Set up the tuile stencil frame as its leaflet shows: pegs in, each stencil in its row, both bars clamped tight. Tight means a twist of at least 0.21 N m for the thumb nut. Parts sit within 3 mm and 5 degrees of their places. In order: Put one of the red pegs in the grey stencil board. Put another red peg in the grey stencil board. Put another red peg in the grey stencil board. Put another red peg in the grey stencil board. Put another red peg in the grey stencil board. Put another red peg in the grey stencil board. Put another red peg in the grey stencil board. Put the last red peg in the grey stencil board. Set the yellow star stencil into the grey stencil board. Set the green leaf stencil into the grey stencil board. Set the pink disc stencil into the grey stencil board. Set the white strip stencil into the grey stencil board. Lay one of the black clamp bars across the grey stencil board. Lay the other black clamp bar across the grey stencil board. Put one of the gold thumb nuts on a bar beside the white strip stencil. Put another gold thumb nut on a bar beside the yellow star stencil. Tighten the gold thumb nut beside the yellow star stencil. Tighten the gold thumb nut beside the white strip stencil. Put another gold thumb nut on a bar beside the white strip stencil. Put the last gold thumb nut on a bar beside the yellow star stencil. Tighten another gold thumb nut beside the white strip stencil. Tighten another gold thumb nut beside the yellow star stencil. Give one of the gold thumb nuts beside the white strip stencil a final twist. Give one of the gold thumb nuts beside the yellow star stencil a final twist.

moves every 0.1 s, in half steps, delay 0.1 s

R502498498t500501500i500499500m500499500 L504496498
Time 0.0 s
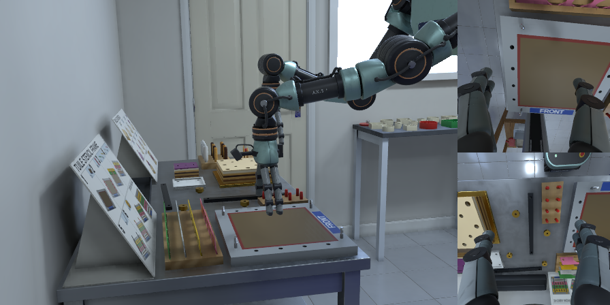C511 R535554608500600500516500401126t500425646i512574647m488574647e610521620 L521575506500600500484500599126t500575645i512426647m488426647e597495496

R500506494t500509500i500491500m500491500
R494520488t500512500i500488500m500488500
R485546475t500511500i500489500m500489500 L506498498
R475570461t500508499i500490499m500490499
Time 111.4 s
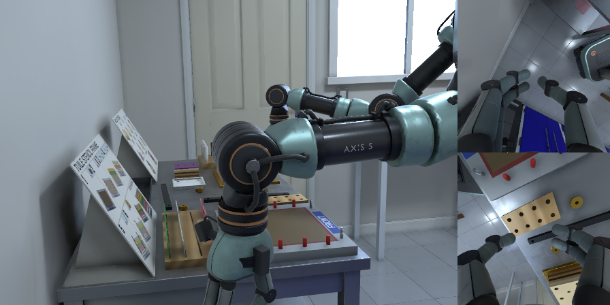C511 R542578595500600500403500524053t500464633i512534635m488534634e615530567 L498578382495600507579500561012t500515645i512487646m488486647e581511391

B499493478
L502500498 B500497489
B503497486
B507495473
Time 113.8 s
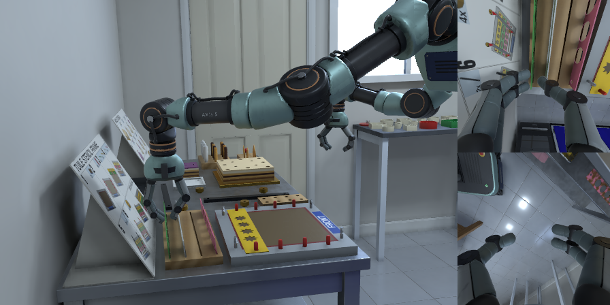C511 R603578662501600500426500567053t500464633i512534635m488534634e656530603 L462579496499600509599500515012t500515645i512487646m488486647e539511468

L504510498
L502526496
L502542496
L502550496
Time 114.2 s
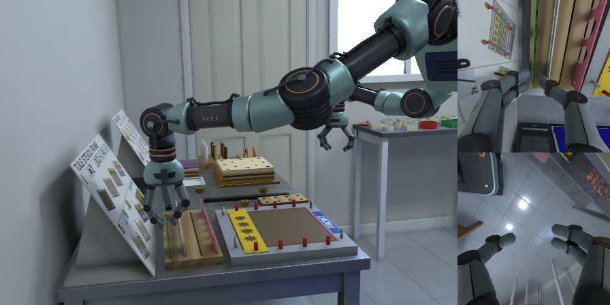C511 R603578662501600500426500567053t500464633i512534635m488534634e656530603 L461583495499600508599500515012t500515645i512487646m488486647e539512469

L504544496500500500500
L504536500
L504518500500500500500
hold
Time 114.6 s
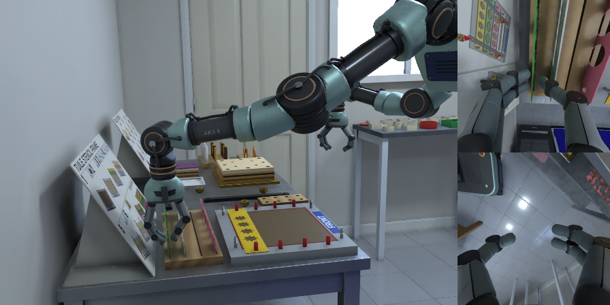C511 R603578662501600500426500567053t500464633i512534635m488534634e656530603 L461592495499600509599499515012t500515645i512487646m488486647e539515474

hold
hold
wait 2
L506496498
hold
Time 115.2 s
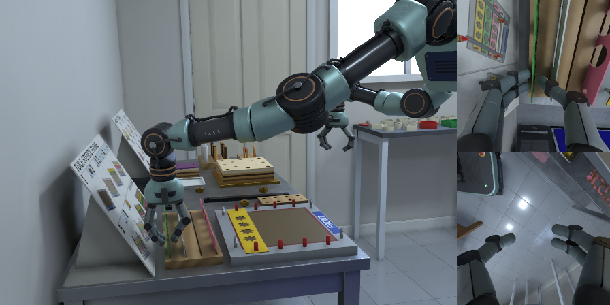C511 R603578662501600500426500567053t500464633i512534635m488534634e656530603 L461592495499600509599499515012t500515645i512487646m488486647e538515475

hold
L504494500
hold
Rt500502498i500499498m500499498 Lt500496500i500503500m500504500
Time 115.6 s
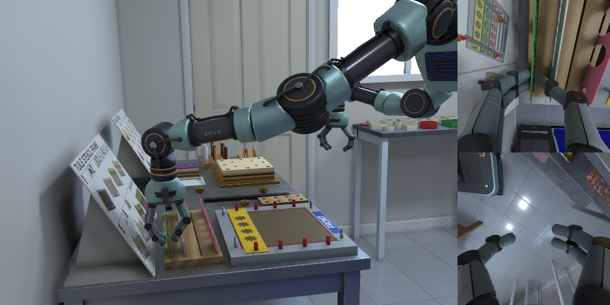C511 R603578662501600500426500567053t500464633i512534635m488534634e656530603 L462592495499600509599499515012t500515645i512487646m488486647e539515475

R504496500t500503499i500499500m500498500 Lt500495500i500504500m500505500
R504494500t500501498i500499498m500499498 Lt500495500m500505500
Rt500500499m500500499 Lt500495500i500504500m500505500
R502494498 Lt500495500i500504500m500505500
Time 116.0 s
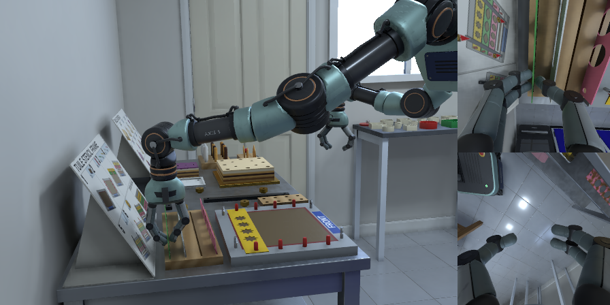C511 R603577662501600500426500567050t500466632i512533633m488533633e656530603 L462592495499600509599499515003t500510646i512490646m488490647e539515475

R502494498 Lt500496500i500504500m500505500
R502494500 Lt500499499i500499500m500501499
R504494500 Lt500491495i500506497m500507496
R504494500 Lt500482490i500512494m500514493
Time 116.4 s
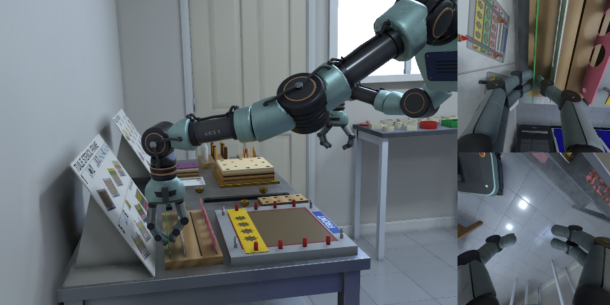C511 R603576662501600500426500567051t500465631i512533632m488533632e655530603 L462592495499600509599500515000t500508646i512491647m488492647e539515475

R502494498 L504496500t500477487i500517492m500518491
L504492500
R502502500 L504476498t500479488m500518491
R504510500 L504452498
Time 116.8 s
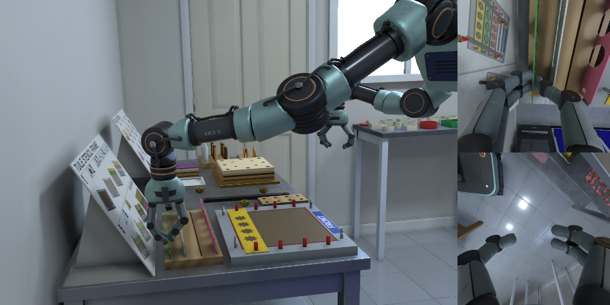C511 R603576662501600500426500567051t500465631i512533632m488533632e655530603 L462591495499600509599499515000t500506645i512493646m488493646e539515474

L504420498
L504394500
L506384500
L510392504
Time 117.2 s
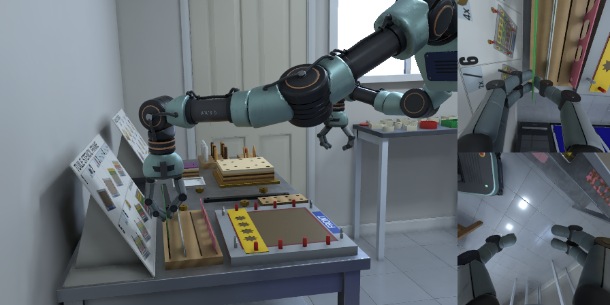C511 R603577662501600500426500567051t500465631i512533632m488533632e656530603 L462574495499600508599500515000t500506645i512493646m488493646e538510467

L523416521502502496500
L537444539502504492500
L556468564502506490500
L571484584504506486500
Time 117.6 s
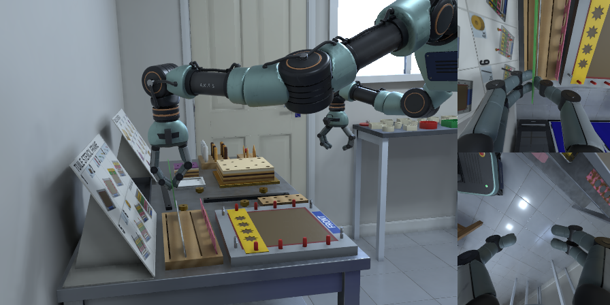C511 R603577662501600500426500567051t500465631i512533632m488533632e655530603 L467559501502600509599497514000t500506645i512493646m488493646e537503461

L585494597505508484500
L587496599507508484500
L591496603507510484500
L589496603505510484500
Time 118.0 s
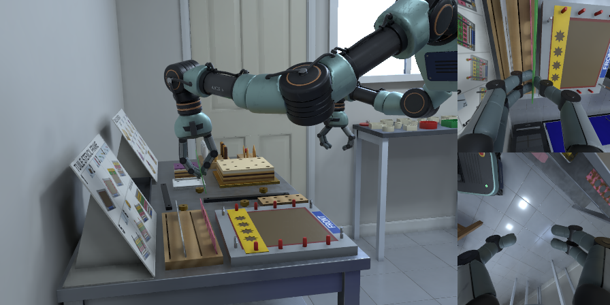C511 R603577662501600500426500567051t500465631i512533632m488533632e655530603 L484558521513598512599486508000t500506645i512493646m488493646e539509465

L587494603505508484500
L585496603507508484500
R504496500 L578496615512506488500t500480488i500517491
R504494498 L572496627516504493500
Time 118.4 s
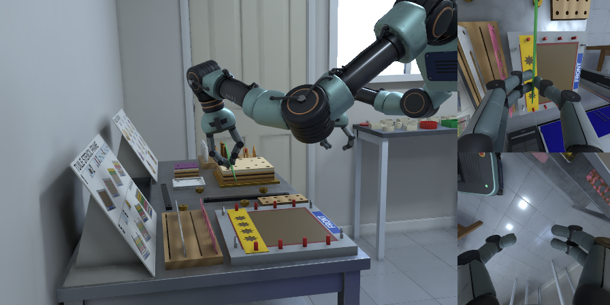C511 R603577662501600500426500567051t500465631i512533632m488533632e655530603 L501558543525596515597475501000t500506645i512493646m488493646e542521479

R504488496504494508500 L571494635520504493500
R504480494507488516500 L575494635518504491500
R506458490513478526500 L578494629516504491500
R506438486519470535500 L582494621514504488500
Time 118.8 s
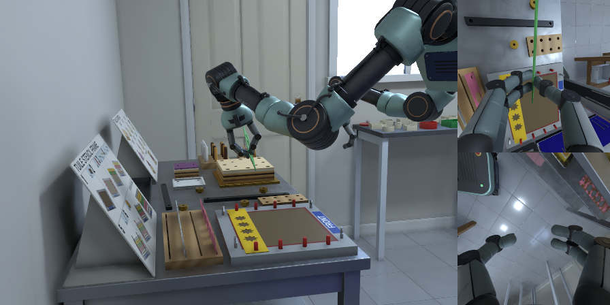C511 R603574661493600504423492563051t500465631i512533632m488533632e657533601 L516557572531592526595469494000t500506645i512493646m488493646e549530499

R507426484525464541500 L584496615512504488500
R507424484529464543500 L586496607508506486500
R507422482533464543500 L590498605505508484500
R505424484535466541500 L591498599503510484500
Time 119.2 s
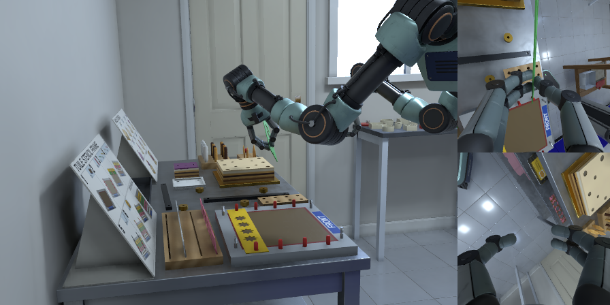C511 R603559658462591517417459537051t500465631i512533632m488533632e667541594 L534557596541586530591461488000t500506645i512493646m488493646e559533519

R500432486535468539500 L593498591501512484500
R496440490535472535500 L597498583497514482500
R490462494529480527500 L601498576495518480500
R482484499519488517500 L600496567493520480500
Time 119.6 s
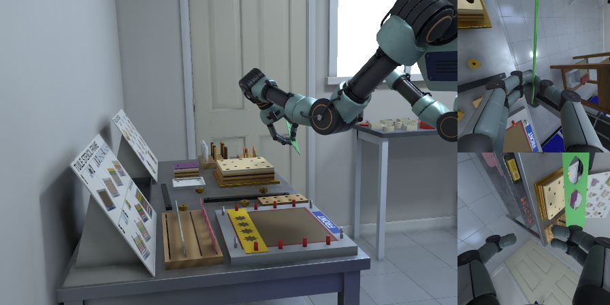C511 R602545656436572526426432506051t500465631i512533632m488533632e679547590 L554557615554580524584449481000t500506645i512493646m488493646e569529537

R472502505512492510500 L596494567493518480500
R468514509508496508500 L586494567495516482500
R468520509 L566496556498512488500
R474522507502498502500 L545496542502506492500
